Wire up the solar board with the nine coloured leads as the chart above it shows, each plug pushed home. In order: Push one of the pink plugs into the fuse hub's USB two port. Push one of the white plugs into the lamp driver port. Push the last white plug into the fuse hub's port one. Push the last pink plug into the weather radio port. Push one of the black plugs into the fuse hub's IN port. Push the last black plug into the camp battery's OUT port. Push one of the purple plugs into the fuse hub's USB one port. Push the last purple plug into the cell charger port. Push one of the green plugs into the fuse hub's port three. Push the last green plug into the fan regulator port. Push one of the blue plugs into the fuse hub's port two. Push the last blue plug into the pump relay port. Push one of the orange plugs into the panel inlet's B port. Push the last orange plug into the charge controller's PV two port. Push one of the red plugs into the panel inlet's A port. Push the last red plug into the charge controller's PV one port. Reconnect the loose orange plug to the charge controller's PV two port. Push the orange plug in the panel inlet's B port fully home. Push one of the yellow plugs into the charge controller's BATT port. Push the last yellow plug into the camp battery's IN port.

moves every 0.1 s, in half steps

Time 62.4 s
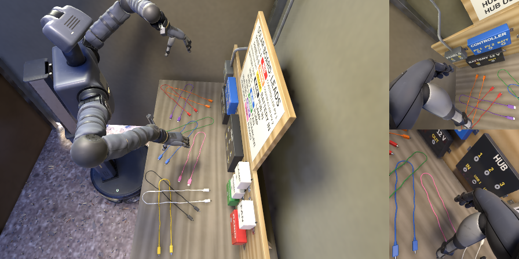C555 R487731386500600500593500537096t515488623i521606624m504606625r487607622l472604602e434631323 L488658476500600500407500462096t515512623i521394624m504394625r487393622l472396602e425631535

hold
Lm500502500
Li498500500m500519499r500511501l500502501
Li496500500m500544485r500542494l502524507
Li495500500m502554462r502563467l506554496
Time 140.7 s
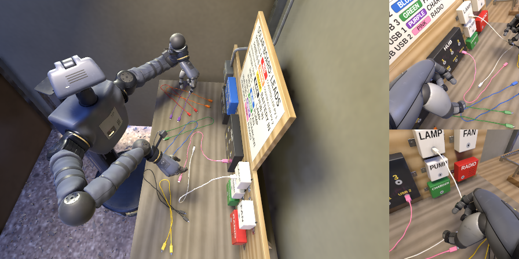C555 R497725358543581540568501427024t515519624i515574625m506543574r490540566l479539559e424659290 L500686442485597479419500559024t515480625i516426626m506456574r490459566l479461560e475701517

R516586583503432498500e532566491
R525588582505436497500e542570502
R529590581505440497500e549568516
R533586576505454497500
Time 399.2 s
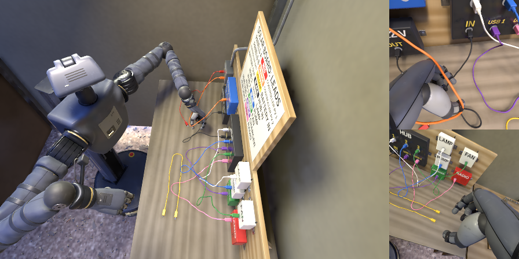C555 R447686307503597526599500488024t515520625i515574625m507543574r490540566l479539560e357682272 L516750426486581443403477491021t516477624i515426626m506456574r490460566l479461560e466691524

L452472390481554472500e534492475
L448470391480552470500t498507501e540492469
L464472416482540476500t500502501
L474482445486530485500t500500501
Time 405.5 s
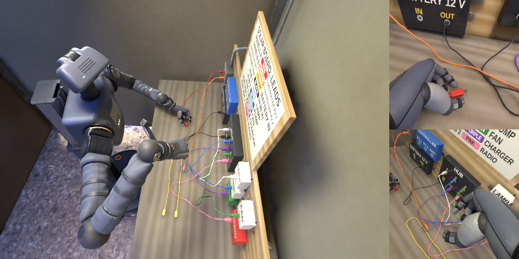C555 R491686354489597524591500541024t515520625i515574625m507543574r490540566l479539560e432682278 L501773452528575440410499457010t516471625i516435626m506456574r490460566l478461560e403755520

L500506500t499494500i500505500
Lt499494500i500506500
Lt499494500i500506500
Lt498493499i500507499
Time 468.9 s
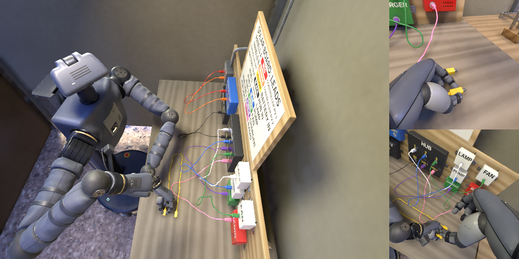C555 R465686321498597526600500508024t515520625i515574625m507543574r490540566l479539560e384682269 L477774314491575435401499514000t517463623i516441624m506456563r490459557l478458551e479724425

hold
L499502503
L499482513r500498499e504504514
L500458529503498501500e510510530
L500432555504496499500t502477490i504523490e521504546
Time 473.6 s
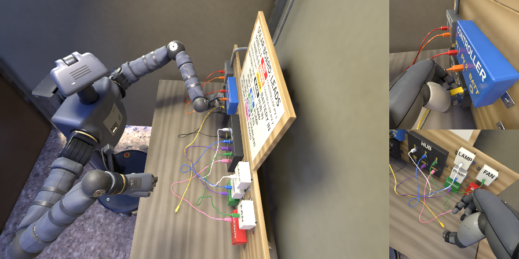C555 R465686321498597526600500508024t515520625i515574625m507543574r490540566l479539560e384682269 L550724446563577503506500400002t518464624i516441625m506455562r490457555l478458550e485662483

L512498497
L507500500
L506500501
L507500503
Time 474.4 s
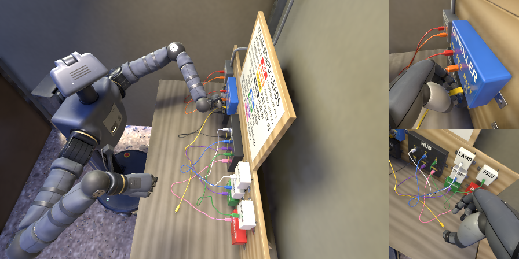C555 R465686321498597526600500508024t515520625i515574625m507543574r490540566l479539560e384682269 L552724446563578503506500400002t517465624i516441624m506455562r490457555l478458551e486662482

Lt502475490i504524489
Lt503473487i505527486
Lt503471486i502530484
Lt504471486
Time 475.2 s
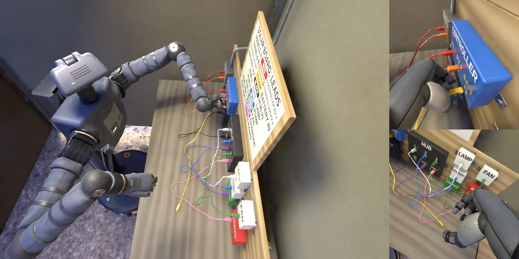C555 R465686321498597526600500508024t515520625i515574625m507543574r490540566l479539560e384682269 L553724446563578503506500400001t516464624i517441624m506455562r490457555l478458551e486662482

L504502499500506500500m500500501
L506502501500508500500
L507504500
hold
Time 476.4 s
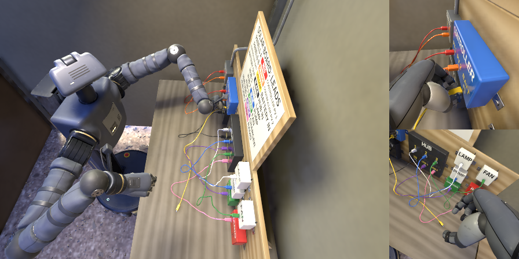C555 R464686321498597526600500508024t515520625i515574625m507543574r490540566l479539560e384682269 L553724445563578508513500401000t516463623i516440624m506455563r490457555l478458551e487664478

L523506495
L524506496499496498500t504471485i506530485
L526506495497496499500
L526506495
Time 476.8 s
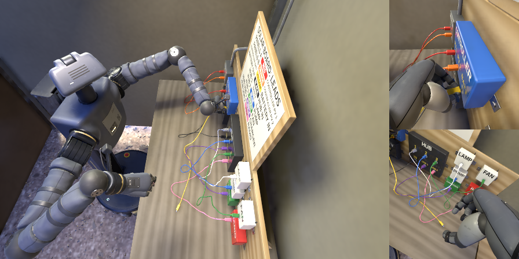C555 R464686321499597526600500508024t515520625i515574625m507543574r490540566l479539560e384682269 L555724445562578511517500402000t512460622i515438625m506455563r490457555l478458551e488664476

L522506497t508474487
L519506497
L516506495500502500500
hold
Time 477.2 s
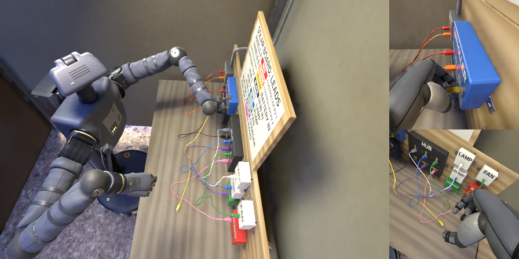C555 R465686321498597526600500508024t515520625i515574625m507543574r490540566l479539560e384682269 L556724445562578511518500402000t510459621i515437625m506455563r490457555l478458551e488665475

hold
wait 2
L507506496
L502506496
L501506497
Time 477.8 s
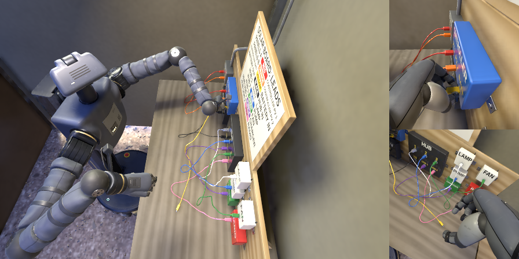C555 R465686321498597526600500508024t515520625i515574625m507543574r490540566l479539560e384682269 L556724445562578511518500402000t511459621i516437625m506455563r490457555l478458551e488664475

L496504498
hold
hold
hold
L500500500500500500500t506475488i506533484
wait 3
L500500500t507474486
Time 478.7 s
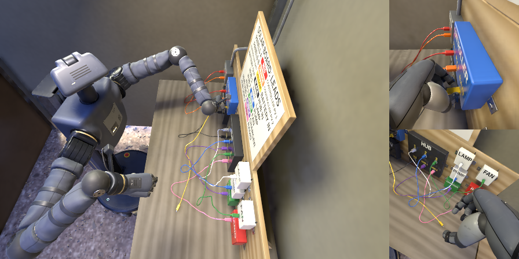C555 R465686321498597526600500507024t515520625i515574625m507543574r490540566l479539560e384682269 L556724445562577511517500402000t511460622i515438625m506455563r490457555l478458551e488664476

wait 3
Lt507475489i506530486
Lt503487496i502515495
Lt500500499i500499500
Lt500501500i500498500
Lt500502500i500498500
Lt500503500i500497500
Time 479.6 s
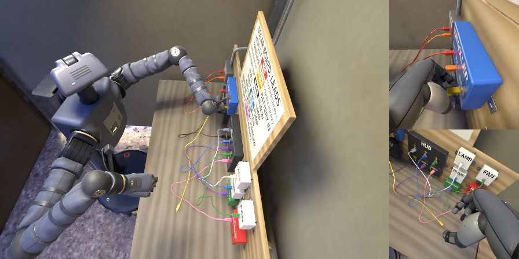C555 R465686321498597526600500508024t515520625i515574625m507543574r490540566l479539560e384682269 L556724445562577511517500402002t510462622i515435625m506455563r490457555l478458551e488664476

Lt502513501i500492500m500501503r500502502l500501502
Lt503516502i500490500m500501504r500501503l500501503
Lt503513502i500494500m500502507r500502507l501503504
Lt504509502m500501507l501501505
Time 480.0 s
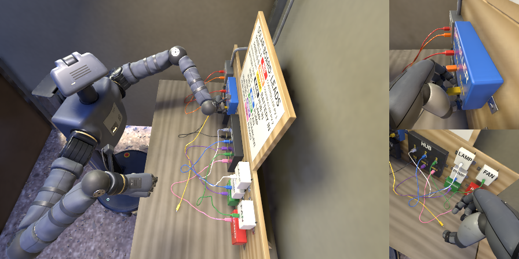C555 R465686321498597526600500508024t515520625i515574625m507543574r490540566l479539560e384682269 L555724445562577511517500402019t511475623i515426625m506456568r490459559l478460554e488664476

Lt505507501m500500506
Lt506507501r500500502l500500503
Lm500500502r500500502
Lt507507501r500500502l500500502
Lr500500502
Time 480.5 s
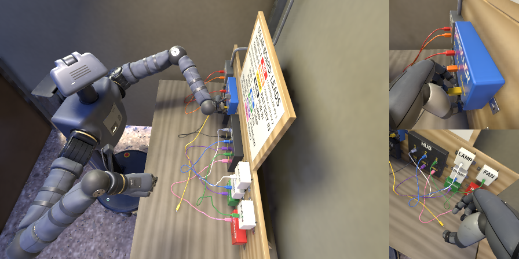C555 R465686321498597526600500508024t515520625i515574625m507543574r490540566l479539560e384682269 L555724446562578511517500401022t512478624i515426625m506457574r490460565l478461559e488664477

L494486499t507507501
L479468497498500501500t508507501
L451448498498500504500
L417436501498500508500t499498500
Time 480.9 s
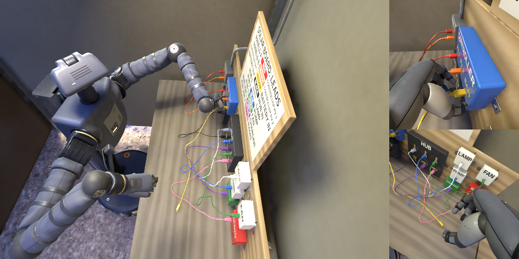C555 R466686321498597526600500507024t515520625i515574625m507543574r490540566l479539560e384682269 L550718445561579510517499401029t520485625i515426625m506457574r490460566l478461560e485660479

L395430504499498510500t496496500e456430528
L388428504498498511500t496496500e441410519
L387430495499506513500e433410515
L387436480499516513500t499499500e433420510
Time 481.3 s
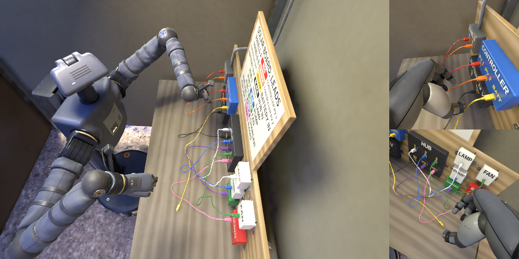C555 R465686321498597526600500508024t515520625i515574625m507543574r490540566l479539560e384682269 L527703445555583508515499401025t516481625i515426625m506457574r490460566l478461560e474643484

L405456457499532510500e450444504
L433480429501552504500e472470494
L457498411500564500500e491486489
L469504405499568498500e498494489
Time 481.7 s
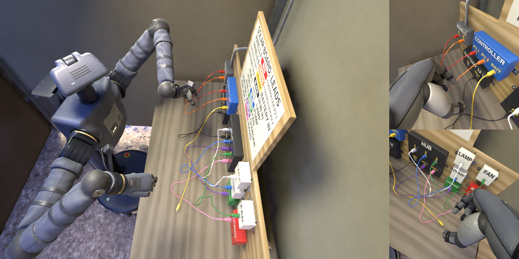C555 R465686321498597526600500508024t515520625i515574625m507543574r490540566l479539560e384682269 L512697433553585493487500401024t515481625i515426625m506457574r490460566l478461560e467635484

L474510405499568498500e503500491
L472516406499568498500
L474524405497568499500e524524494
L478532404496568498500
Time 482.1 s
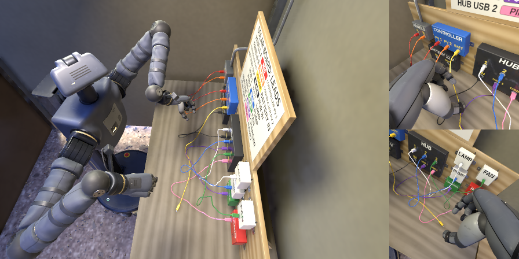C555 R465686321498597526600500508024t515520625i515574625m507543574r490540566l479539560e384682269 L506700412544584468441500419024t515481625i515426625m506457574r490460566l478461560e469637481

L483542404496568498500
L483552404494568499500
L484562403496568501500
L486570402496570501500e544556479
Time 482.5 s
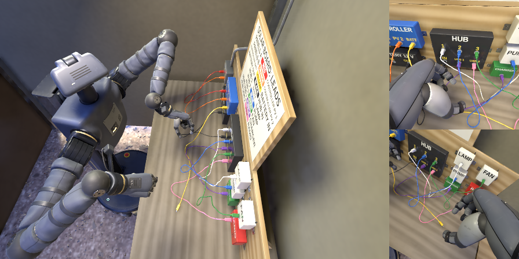C555 R465686321498597526600500508024t515520625i515574625m507543574r490540566l479539560e384682269 L500711387520582447407499463024t515481625i515426625m506457574r490460566l478461560e478646478

L488576401494570499500e545562473
L491582401494568499500e546570468
L492586403496564501500e542574458
L493586405496556501500e537574450
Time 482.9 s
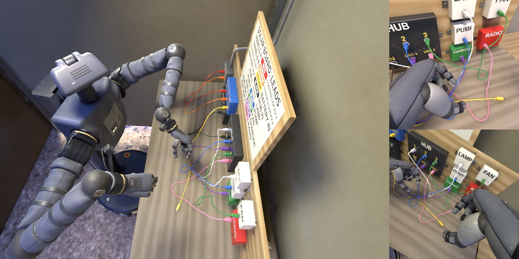C555 R465686321498597526600500507024t515520625i515574625m507543574r490540566l479539560e384682269 L497728366492581442401499512024t515481625i515426625m506457574r490460566l478461560e487659470

L496582410494544502500e531576442
L500580416494530502500e527582442
L506576425494518502500e523598447
L507574431494508502500
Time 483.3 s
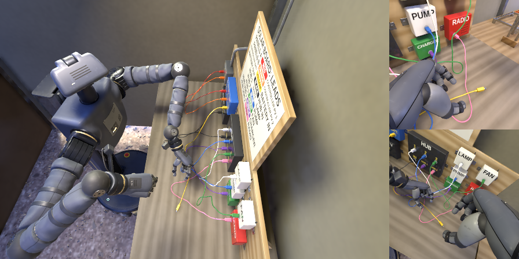C555 R465686321498597526600500507024t515520625i515574625m507543574r490540566l479539560e384682269 L495745347476579443407498537024t515481625i515426625m506457574r490460566l478461560e492676458

L509572437494500502500
L510570439494498502500
L509562444494498502500
L508552454496498501500
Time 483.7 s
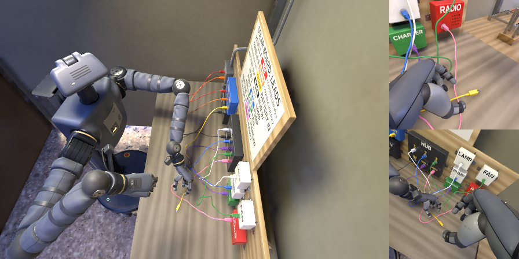C555 R465686321498597526600500507024t515520625i515574625m507543574r490540566l479539560e384682269 L497758336474577441407498538024t515481625i515426625m506457574r490460566l478461560e493693446

L506534472496498501500
L502516489
L502504499
hold
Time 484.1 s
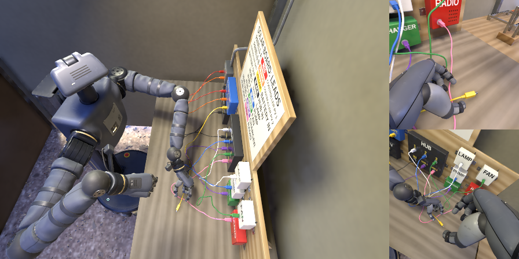C555 R465686321498597526600500508024t515520625i515574625m507543574r490540566l479539560e384682269 L497763330474575439407499537024t515481625i515426625m506457574r490460566l478461560e492698443

Lt500499500
L498508489t500494500i500505500
L491518472502500499500
L487530461t500494500i500505500e486540464
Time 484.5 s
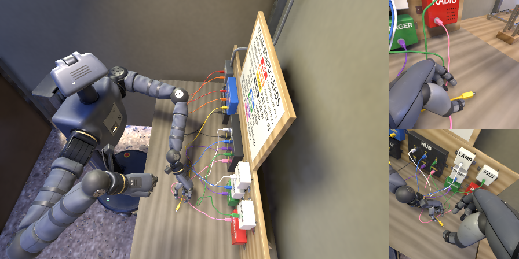C555 R465686321498597526600500508024t515520625i515574625m507543574r490540566l479539560e384682269 L497766326475576439407499537017t515476625i515430625m506457574r490460566l478461560e491700440

L486536457t500499500i500501500e481566472
L490536466t500492498i500508498m500500499r500500499l500500499e481570481
L495532482t499498500i499503500m500500501r499500500l501500500e483560492
L497522492499500498500t500494499i500505499m500500499e489540498
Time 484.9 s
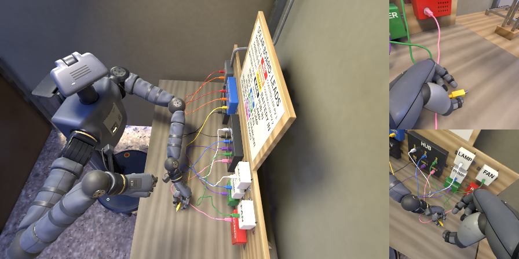C555 R465686321498597526600500508024t515520625i515574625m507543574r490540566l479539560e384682269 L495773320475576440407499537010t515471624i515435625m506457574r490460565l479461559e487713436

L499510498t500502501i500498501m500500501r500500501e494522499
Lt499503500
hold
Lt498502501
L498506501t499497501i500503501
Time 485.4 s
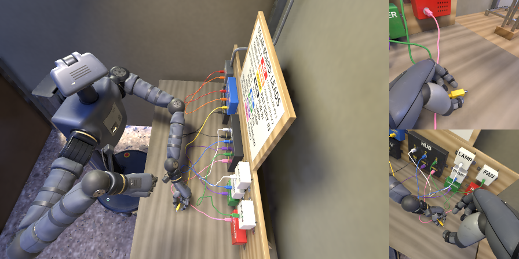C555 R465686321498597526600500508024t515520625i515574625m507543574r490540566l479539560e384682269 L495773320475576439407500537010t516471624i516435625m506457574r490460566l479461560e487715436

Li500503500e498510504
L500508500t499495500i500505500
Lt499494499i500507499
L500508500t498494500
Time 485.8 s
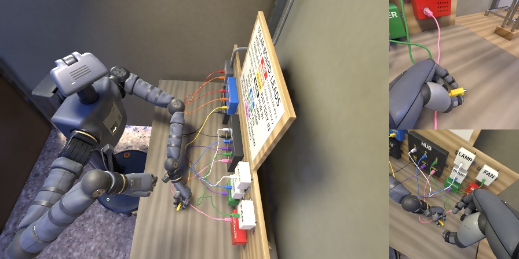C555 R465686321498597526600500508024t515520625i515574625m507543574r490540566l479539560e384682269 L495773320475575439407500537004t517467625i516439626m506457574r490460566l479461560e487716436

Lt498495500i500506500
Lt498499499i500502499
Lt500487495i502514495m500500498r500500498l500500499
Lt501476489i504525488m500500497r500500497l500500497
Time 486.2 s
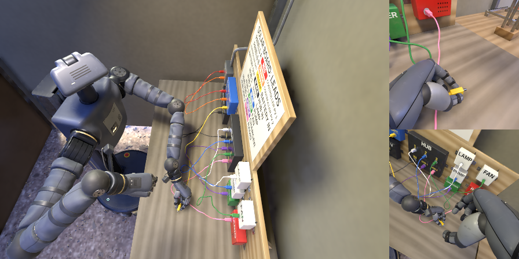C555 R465686321498597526600500508024t515520625i515574625m507543574r490540566l479539560e384682269 L495773320475575439407500537000t517464624i516441625m506457574r490460566l479461559e487716436

Lt502469485i506530484m500500497r500500497
Lm500500497r500500497l501500497
Li504530484m500500497r500500497
Lt502471486m500500497r500500497l501499498
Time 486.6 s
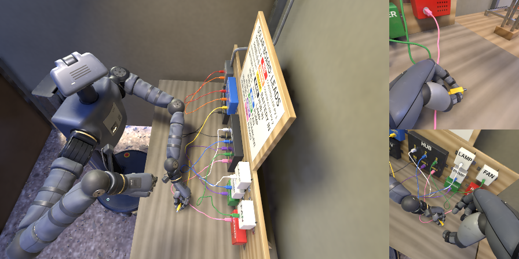C555 R465686321498597526600500507024t515520625i515574625m507543574r490540566l479539560e384682269 L494774320475575439407500538000t517463624i516442625m506457570r490460562l479461556e486716436

L499492510m500500497r500500497l500500498e503506515
L496472524503500501500e508504531
L486444545503500501500t503475488i505526487m500500497r500499497l500500498e518484550
L478426569503500498500t502482493i503519492m500500497l500499498
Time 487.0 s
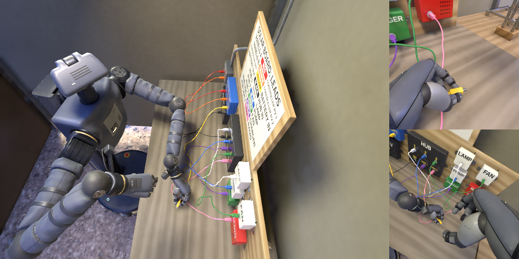C555 R465686320498597526600500508024t515520625i515574625m507543574r490540566l479539560e384682269 L493768325475576440407499537000t516463624i516442625m507456567r490460559l479460553e488716442

L473420587505496497500t502481493i504520492m500500497
L474418596506494498500t502477491i504523490m500499498r499499499l500499499
L481418599504488499500t503474489i503526488m500499498l500499499e519432581
L488422603504480499500t506472486i499528485r500499499e512430578
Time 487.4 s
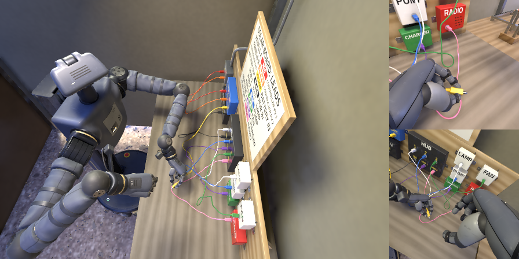C555 R465686321498597526600500508024t515520625i515574625m507543574r490540566l479539560e384682269 L489751345480579441405500532000t512462624i519443625m507456563r490459557l478459552e493705459

L498426606504470499500t510471485i503529484r500498499l500499499
L507428610503462501500i505529485
L513434611503458501500t510470486
L518440612503456501500
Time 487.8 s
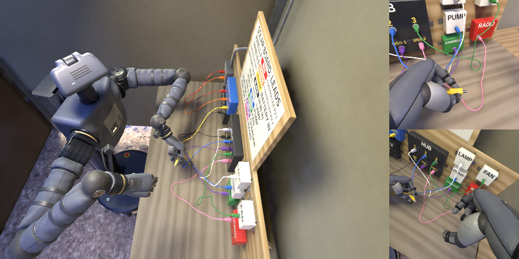C555 R465686321498597526600500508024t515520625i515574625m507543574r490540566l479539560e384682269 L490737365493579440401500510000t513463623i517443625m507455563r490457556l478458551e493694475

L521444613503454501500
L524448613503452501500
L528454616502452499500
L530458616500450500500e475468564
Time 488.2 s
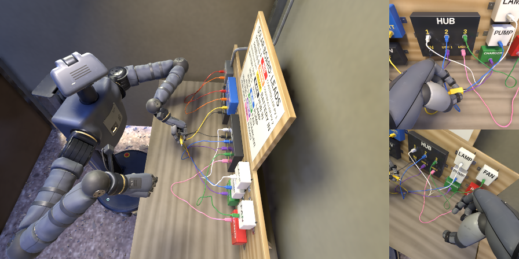C555 R465686321498597526600500508024t515520625i515574625m507543574r490540566l479539560e384682269 L495726389514580442403500477000t516463624i517443625m507455563r490457556l478458551e489688489

L533462617500450500500e470470565
L534468619503448501500e469478563
L534478619503448501500e465480561
L533484620500448500500e456462560
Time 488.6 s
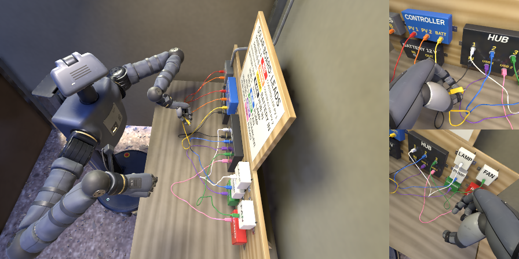C555 R465686321498597526600500508024t515520625i515574625m507543574r490540566l479539560e384682269 L503718418536580453420500440000t517463624i517443625m507455563r490457556l478458551e482683503

L531492621500448500500e450458563
L527500623500448500500e449472557
L526508621503448501500e453488557
L525516620503450501500e453496549
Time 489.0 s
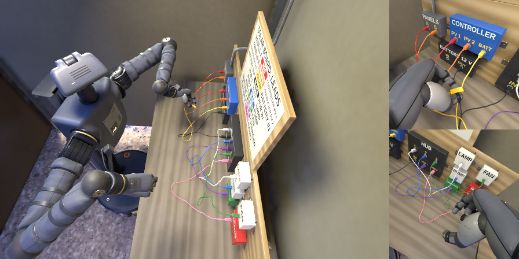C555 R465686321498597526600500508024t515520625i515574625m507543574r490540566l479539560e384682269 L510718444551580469448500415000t518463624i517443625m507455563r490457556l478458551e472677516

L524522621500450500500e452510548
L523524619500450500500e456520546
L520526616501452502500e458524542
L522524610503454501500e464522533
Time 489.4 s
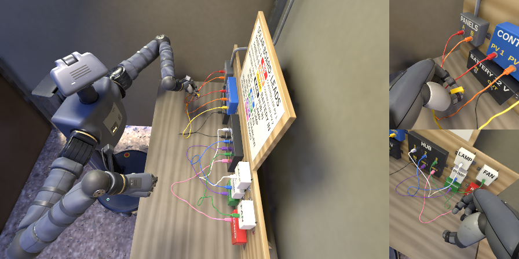C555 R465686321498597526600500508024t515520625i515574625m507543574r490540566l479539560e384682269 L515723470558581489481500402000t518463624i516443625m507455563r490457556l478458551e461680526

L518520591502462499500
L512514566502472499500
L506508539500484500500
L503502515t502478491i504522490
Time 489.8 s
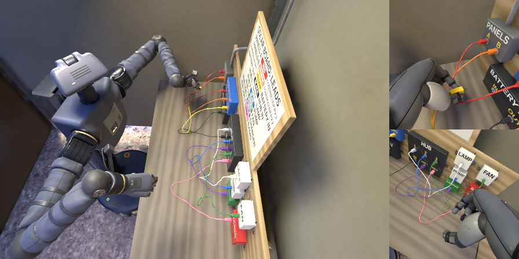C555 R465686321498597526600500508024t515520625i515574625m507543574r490540566l479539560e384682269 L518726486559581502503500400000t519463624i516443625m507455563r490457556l478458551e456684530

L501500502t501486495i502514495m500499499r500500499
L502500499502500499500t500487495i502513495
hold
hold
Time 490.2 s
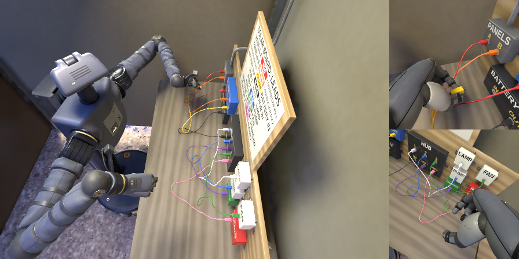C555 R465686321498597526600500508024t515520625i515574625m507543574r490540566l479539560e384682269 L518726486559580502503501400000t519464624i516442625m507454562r490457555l478458550e456684530

L511516517500498500500
L525534534500496500500
L533550548501496497500
L540558550501496497500t500483494i503517493m500500501r500500501
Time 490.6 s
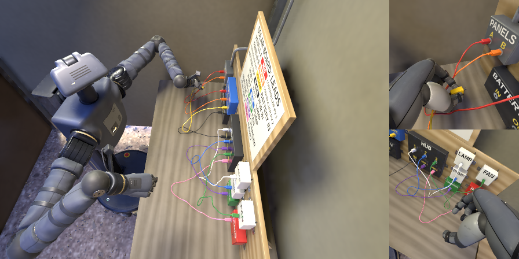C555 R465686321498597526600500508024t515520625i515574625m507543574r490540566l479539560e384682269 L522731491560580504505501400000t519464624i516442625m507454562r490457555l478458550e454686532

L543562544501496497500t501480493i504520492
L543562529499498496500t501477491i504522490
L542558513t501474489i503526488
L543556503499500496500t502472487i501529485
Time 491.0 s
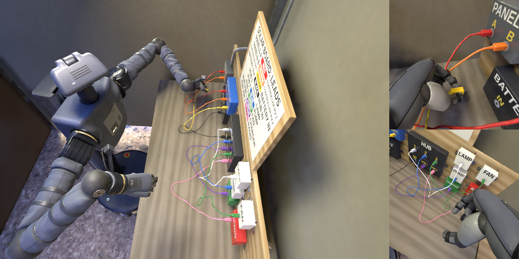C555 R465686321498597526600500508024t515520625i515574625m507543574r490540566l479539560e384682269 L532746499561579505507501400000t517463624i518442625m507454563r490457556l478458551e456690531

L540550495t505470486i504530484e536504474
L536544486
L535534480501500497500i506529485
L531532478t503473488i505526487
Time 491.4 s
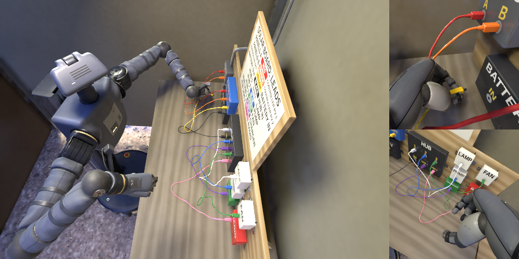C555 R465686321498597526600500507024t515520625i515574625m507543574r490540566l479539560e384682269 L540755497563578505507501400000t518463624i516443625m507454563r490457556l478458551e464691525

L532526479499500498500t501481492i503519492m500500499r500499499
L531524482t500487495i502513495
L531518489499502498500
L528512496
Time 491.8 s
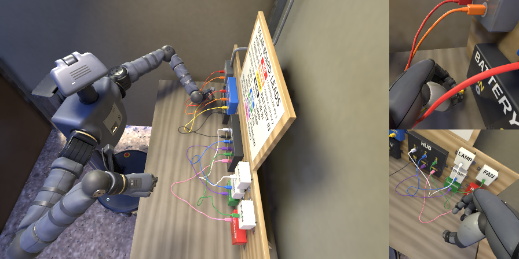C555 R465686321498597526600500507024t515520625i515574625m507543574r490540566l479539560e384682269 L547761493564577504507500400001t517464624i516442625m507454562r490456555l478458550e470693520

L516506499m500500501
L504502499
hold
hold
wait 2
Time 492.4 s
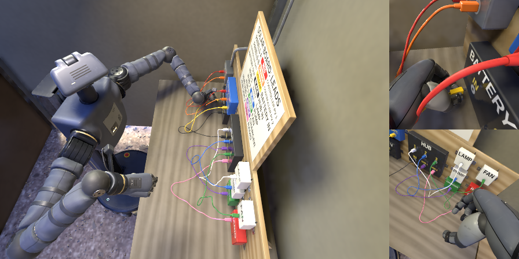C555 R465686321498597526600500508024t515520625i515574625m507543574r490540566l479539560e384682269 L549761493564577504507500400000t517464624i516442625m507454563r490456555l478458550e471694518

L511498498500500507500
L518496495499500513500t501485495i503515494r499501500
L518496495
L511498498499498503500
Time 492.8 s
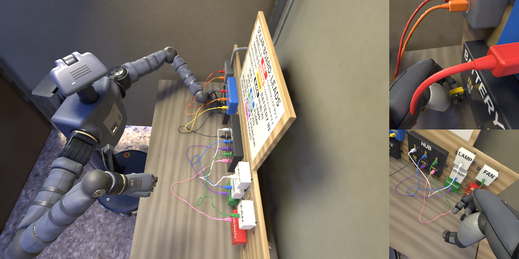C555 R465686321498597526600500507024t515520625i515574625m507543574r490540566l479539560e384682269 L552761492560580504507500400001t517464624i517443625m507454563r490457556l478458551e473693516

L507500500
L506500501
L506500501
L507502500
